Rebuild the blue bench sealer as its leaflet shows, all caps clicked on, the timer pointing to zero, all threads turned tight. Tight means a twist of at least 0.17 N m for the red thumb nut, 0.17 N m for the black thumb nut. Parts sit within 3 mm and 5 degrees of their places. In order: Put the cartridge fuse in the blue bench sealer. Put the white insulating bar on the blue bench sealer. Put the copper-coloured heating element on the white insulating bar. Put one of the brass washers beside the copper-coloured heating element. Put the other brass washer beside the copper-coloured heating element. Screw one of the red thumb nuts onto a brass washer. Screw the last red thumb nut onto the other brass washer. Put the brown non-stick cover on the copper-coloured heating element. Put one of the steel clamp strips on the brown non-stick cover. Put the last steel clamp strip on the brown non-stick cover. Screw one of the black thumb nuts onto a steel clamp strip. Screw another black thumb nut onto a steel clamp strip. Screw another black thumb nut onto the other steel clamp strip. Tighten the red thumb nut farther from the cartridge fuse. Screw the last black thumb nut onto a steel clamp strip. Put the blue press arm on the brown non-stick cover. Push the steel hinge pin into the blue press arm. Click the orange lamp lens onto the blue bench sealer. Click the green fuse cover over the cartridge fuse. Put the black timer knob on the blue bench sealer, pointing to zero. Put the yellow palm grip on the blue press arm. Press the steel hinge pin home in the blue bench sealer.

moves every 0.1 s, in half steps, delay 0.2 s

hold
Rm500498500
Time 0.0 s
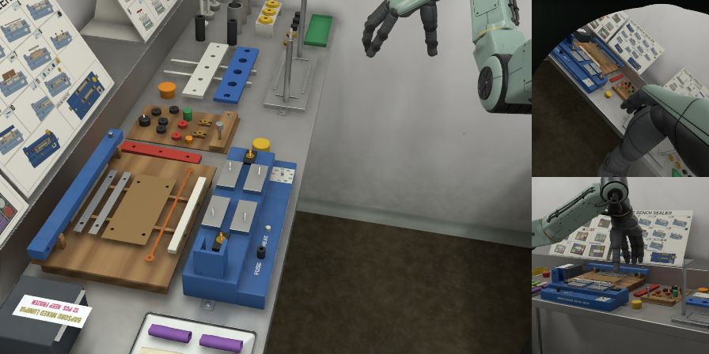C541 R582652536500600500400500495115t519487648i527625649m505626650r484626645e612629464

Ri497500500m500477498r500488501
Ri495500500m501448482r500451492
Ri493500499m502436455r502430465
Rm502453450r503440438
Rm502480464r504472445
hold
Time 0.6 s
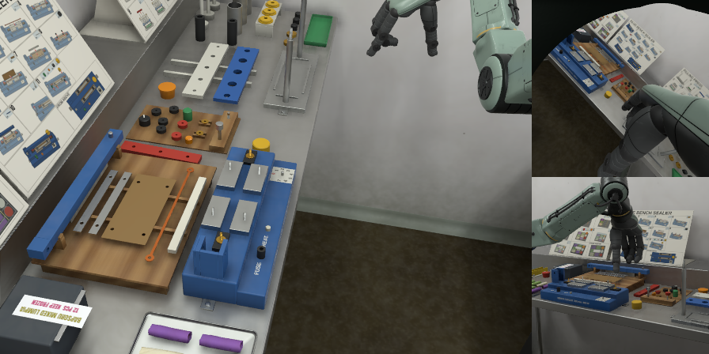C541 R582652536500600500400500495087t519487648i521622649m506563619r484563624e612629464

Rm500498492r500500491
Ri500501500m500499494
R488500501501502506500t500503501i500497500m500500496
R472500503502504516500t500507501i500494500
R456502505505506524500t500510501i500491500
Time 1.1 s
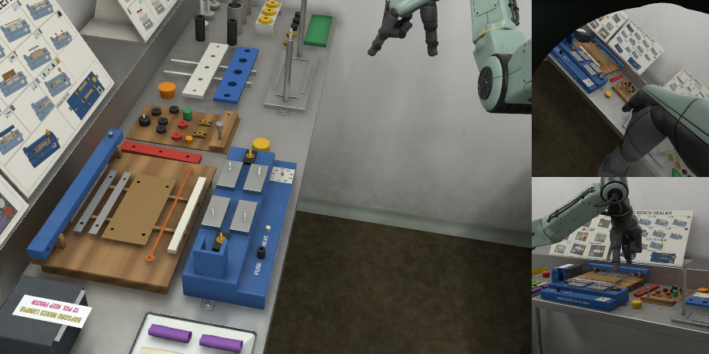C541 R581652536499600500400499496080t520487647i520621650m508552590r487548580e612629464

R443504509505508530500t500511500i500490500
R435506509504510532500t500510500i500490500
R433508510503510530500t500510500i500489498
R433510510503508528500t500510500i500489492
R433512510503508526500t500510496i501490487
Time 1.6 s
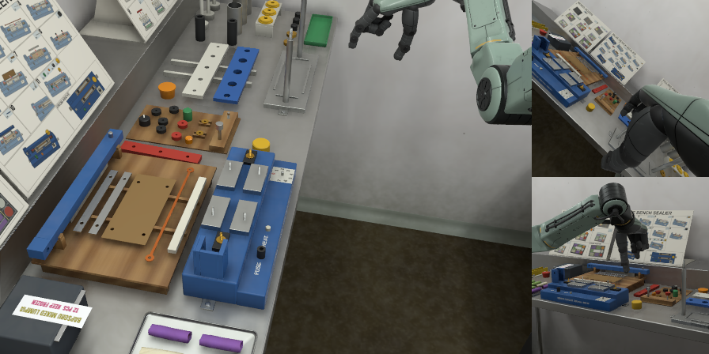C541 R566653539476597504403475502058t520502649i520606650m508553590r487548580e612632460

R433512510503510524500t501511488i502491483
R430512508500510520500t501510484i502491488
R431510510500510514500t501508484i501491494
R429512510499508508500t501508491i501490499
R429512510498508504500t501509496i501490500
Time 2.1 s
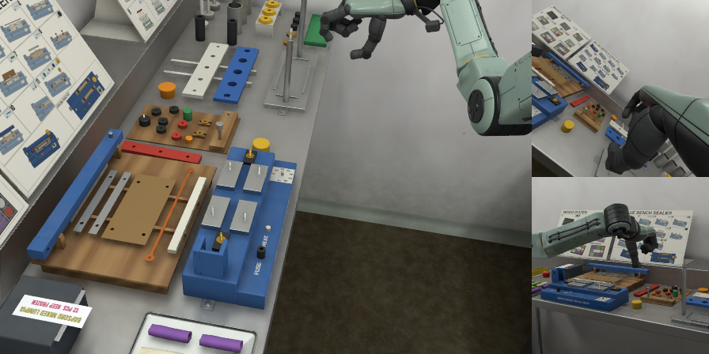C541 R546656542456590508411456510032t521519635i522588631m508553590r487548580e608636456

R427512510498510500500t501510499
R427512510497508494500i501495500
R426510508497504490500t500505500i500496500
R427510510498502484500t500506500i500497500
R425510511498500480500t500500499r500500499
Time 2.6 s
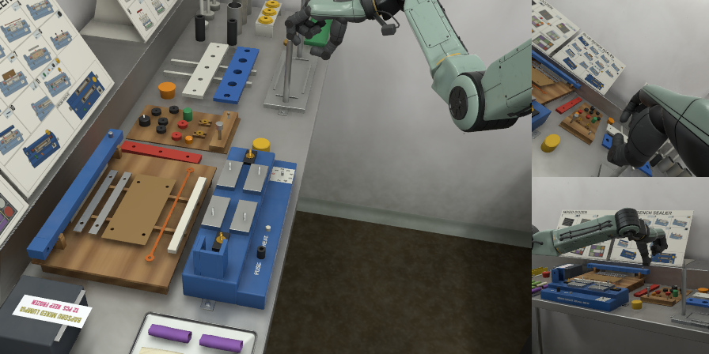C541 R526659545457590508412457517013t522532629i524576631m508553590r487548580e599634457

R423510511497500476500t500502498i501494498m500500498r500500498
R423510511497502474500t500499500i500499500m500500499r500500499
R427510510497502472500t500503500m500500501
R434508507497500472500m500500501r500500501
R443506509497500474500t501504498i501496498m500500499r500500499
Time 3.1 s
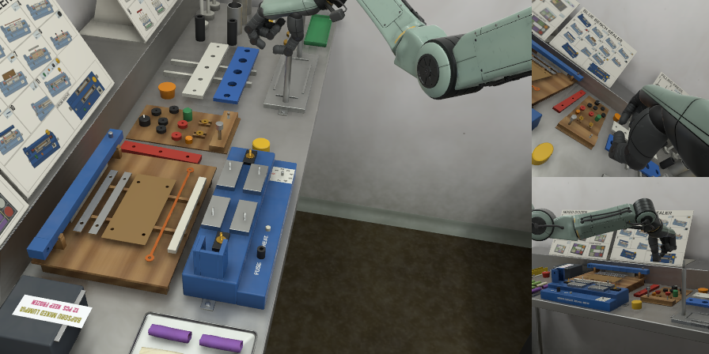C541 R506663548477597504405477520008t522535628i524572630m508552588r487548579e585623465

R453504507498500480500t500502500i500501500m499500500r500500501
R460502505500500484500i500501500m500500501
R468502502500500486500m500500501
R482500500499500492500
R494498501t500501500
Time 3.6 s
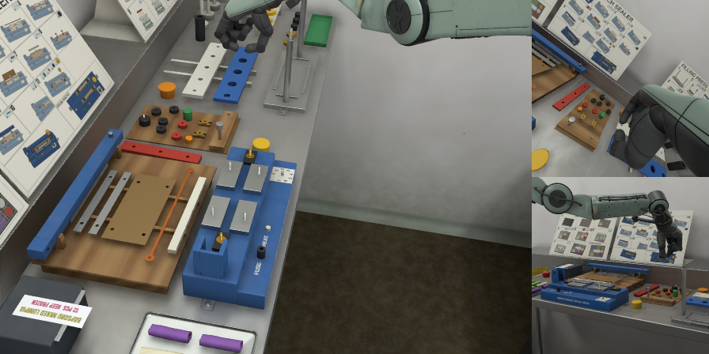C541 R494665550496600500402496520005t523539628i524573630m507552589r487548580e569602474

hold
R502498502502500500500
hold
hold
R498500498
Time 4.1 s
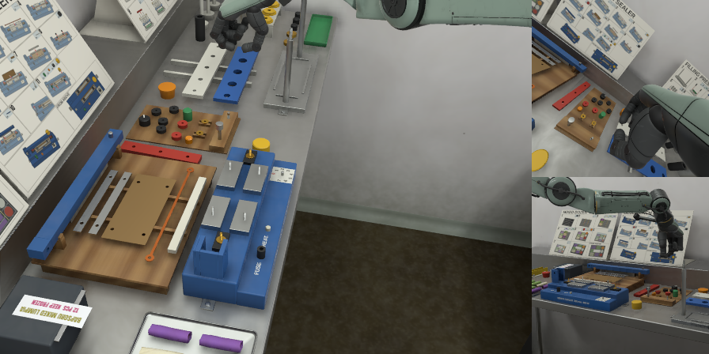C541 R492665550500600500402500520004t523539628i524573630m508552590r487548580e566596476

R498500496
R498500496 B500500499
R500500498 B500500498
R500500498 B500500497
R498500498 B500500497
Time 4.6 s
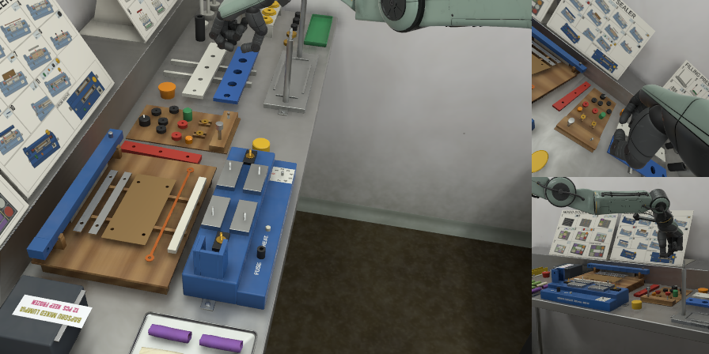C541 R492665550500600500402500520004t523539628i524573630m508552590r487548580e566597475

R496500496 B500500496
R493498493500498500500 B500500495
R493500491 B500500494
R491500491500498500500 B500500494
R489500489500498500500 B500500493
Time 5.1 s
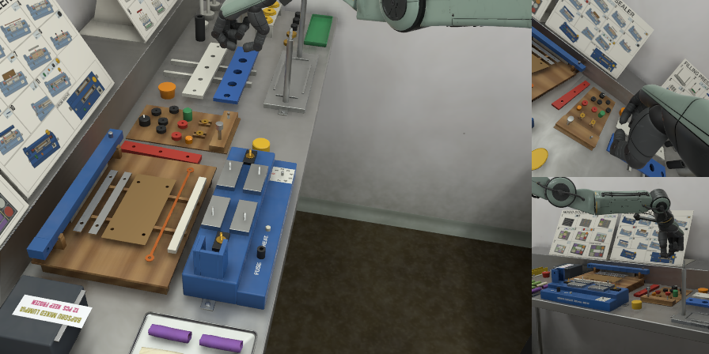C541 R493665551500600500402500520004t523539628i524573630m508552590r487548580e566597476

R486498487500498500500 B500500493
R484500486500496500500 B500500492
R482500484 B500500492
R484498486500498500500 B500500491
R484500484500496500500 B500500490
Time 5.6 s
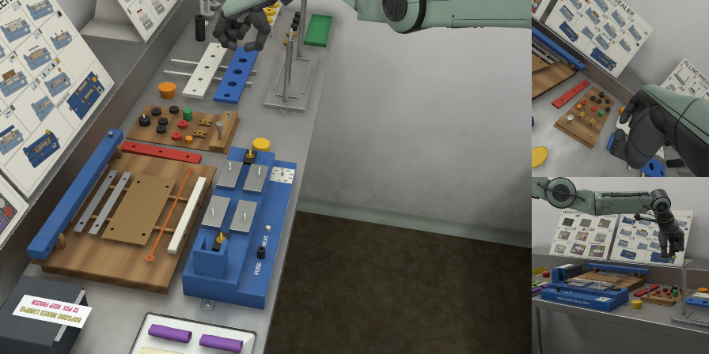C541 R494665552500600500402500521004t523539628i524573630m508552590r487548580e567598476

R482498482500496500500 B500500489
R480500480500496500500 B500500489
R477500478500496500500 B500500488
R475500477500496500500 B500500487
R475500477500496500500 B500500487
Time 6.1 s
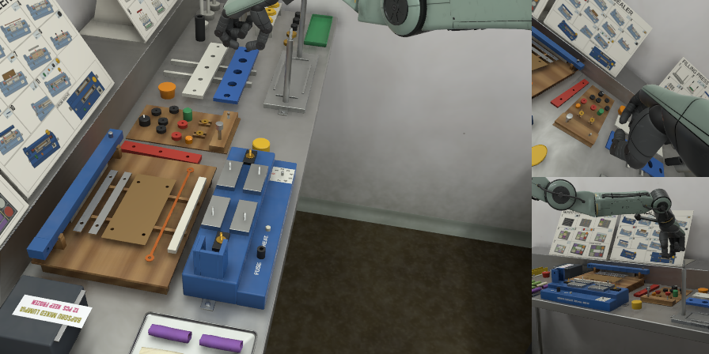C541 R495665552500600500402500521004t523539628i524573630m508552590r487548580e568600476

R473500475498494500500 B500500487
R473500473498494500500 B500500486
R471498473500494500500 B500500485
R471500471500494500500 B500500485
R469498471500494502500 B500500484
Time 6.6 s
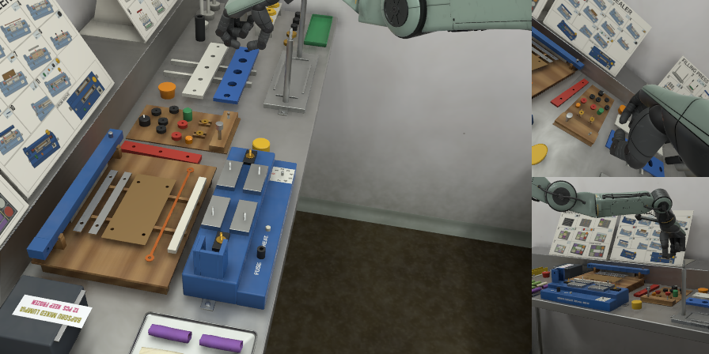C541 R495665553500600500402500522004t523539628i524573630m508552590r487548580e568601477

R468500469500494502500 B500500483
R466500470500494500500 B500500483
R466500468500494500500 B500500483
R464500466500494500500 B500500482
R464502464500494500500 B500500481
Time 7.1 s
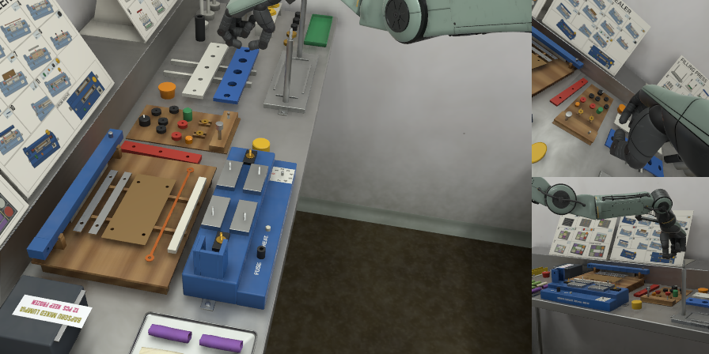C541 R496665554500600500402500522004t523539628i524573630m508552590r487548580e569603477

R460498464500492500500 B500500481
R460498464500492500500 B500500481
R459500462500492500500 B500500480
R459502462500492500500 B500500480
R457500461498492500500 B500500480
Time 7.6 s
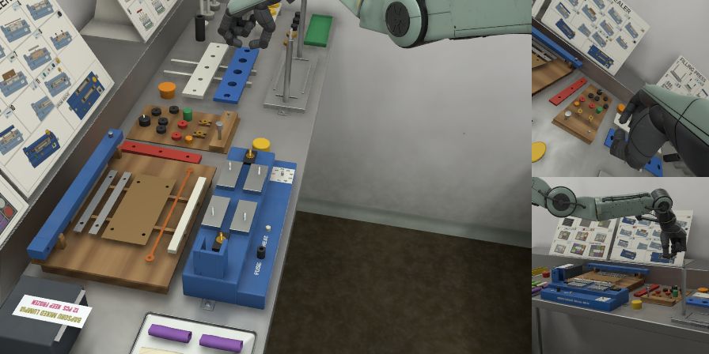C541 R497665554500600500403500523004t523539628i524573630m508552590r487548580e570605477

R457498461498492500500 B500500479
R457498461500492500500 B500500478
R457500459500492500500 B500500478
R455500457500492500500 B500500478
R453500457500492500500 B500500478
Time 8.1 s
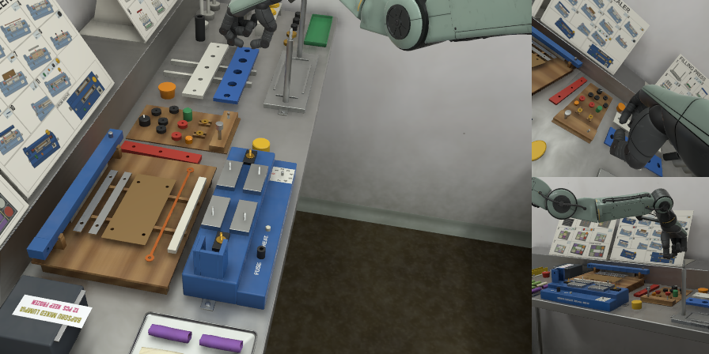C541 R497665555500600500403500523004t523539628i524573630m508552590r487548580e570607478

R451500455500490502500 B500500477
R453500455500490502500 B500500477
R453500457500492500500 B500500477
R451500455500492500500 B500500477
R451500455498490500500 B500500476
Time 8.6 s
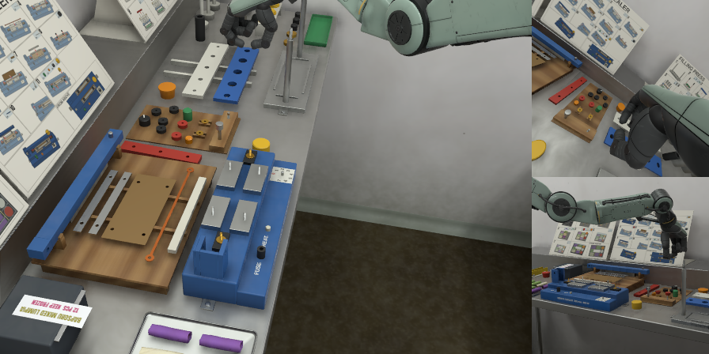C541 R498665555500600500403500523004t523539628i524573630m508552590r487548580e571609478

R448500454498490500500 B500500476
R448498454500490500500 B500500476
R448500454500490500500 B500500476
R448500454500490502500 B500500475
R448500452500490502500 B500500475
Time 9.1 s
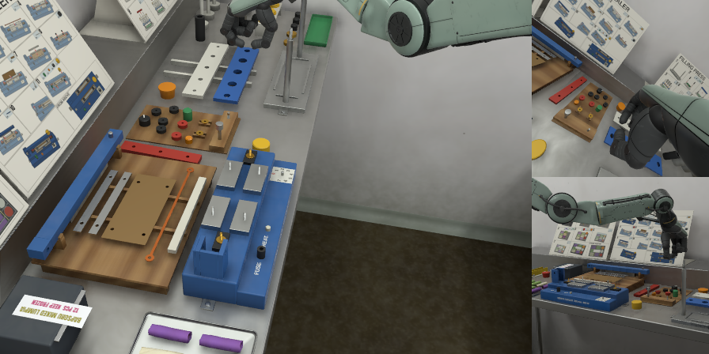C541 R498665555500600500403500523004t523539628i524573630m508552590r487548580e572610479

R448500452500490500500 B500500475
R446500452500490500500 B500500475
R446500452500490500500 B500500475
R446500450498490500500 B500500475
R446500450498490500500 B500500475
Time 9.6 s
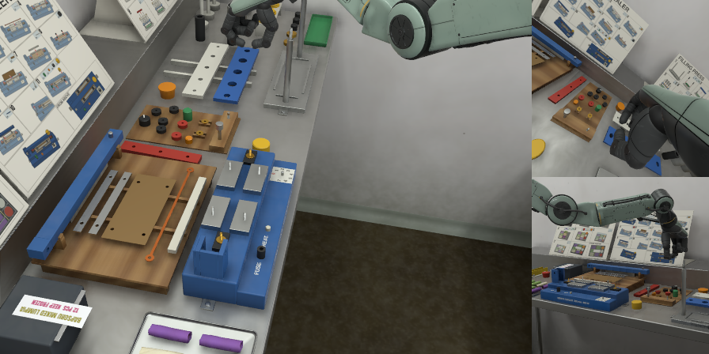C541 R498665555500600501403500523004t523539628i524573630m508552590r487548580e573612479

R448500452500490500500 B500500475
R446500450500490500500 B500500475
R446498450500490500500 B500500475
R446498452500490500500 B500500475
R446500452500490502500 B500500475
